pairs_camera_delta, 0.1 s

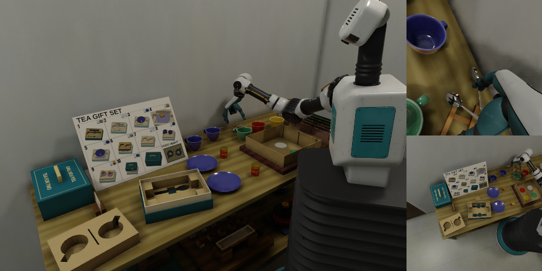R 180 -89 1568, 31 90 29, -86 14 50, 88, tips 15 -6 124, 23 96 127, 6 99 125, -9 40 66, -22 39 59. Base. Camera 673, -3 -90 -43

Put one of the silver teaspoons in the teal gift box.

position x=-3 y=-2 z=-4 rotation rx=-0.7 ry=-0.2 rz=-1.7 grip=-19 thumb thumb_x=+0 thumb_y=+13 thumb_z=+0 index index_x=+0 index_y=-8 index_z=-1 middle middle_x=+0 middle_y=-11 middle_z=+0 ring ring_x=+0 ring_y=+0 ring_z=-1 little little_x=+0 little_y=+0 little_z=+0
